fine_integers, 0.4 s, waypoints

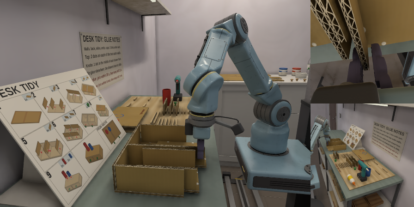R 366 417 910, 1 0 -100, 3 -100 0, 13. Base. Camera 381 976 1205, 18 -95 -26, -98 -18 -3
36634,41651,91035,31401,443,160,1348,0,0,0

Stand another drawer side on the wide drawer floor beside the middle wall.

36597,41865,91018,31395,413,29,2110,7,13,-7
